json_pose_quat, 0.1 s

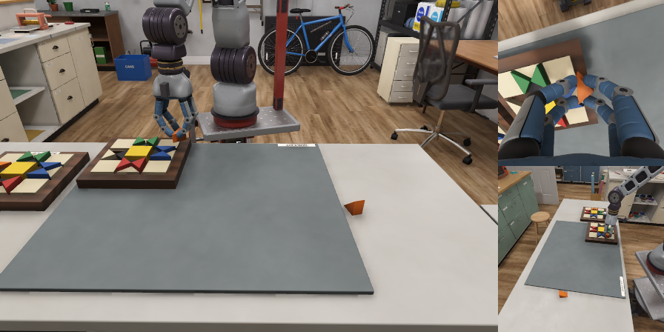R 594 -218 94, 1 0 -100, 47 88 0, 7, tips 18 -12 146, 18 11 146, -18 11 146, -18 -12 146. Camera 1404 -242 443, -83 22 -50, 26 97 0
{"arm": {"position": [0.594, -0.218, 0.094], "rotation": [0.003, 0.242, 0.970, 0.001], "gripper": 0.007, "thumb": [0.018, -0.012, 0.146], "index": [0.018, 0.011, 0.146], "middle": [-0.018, 0.011, 0.146], "ring": [-0.018, -0.012, 0.146]}}

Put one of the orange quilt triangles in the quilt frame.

{"arm": {"position": [0.584, -0.266, 0.094], "rotation": [0.001, 0.435, 0.900, -0.001], "gripper": 0.000, "thumb": [0.018, -0.006, 0.143], "index": [0.018, 0.001, 0.143], "middle": [-0.018, 0.003, 0.142], "ring": [-0.018, -0.003, 0.142]}}
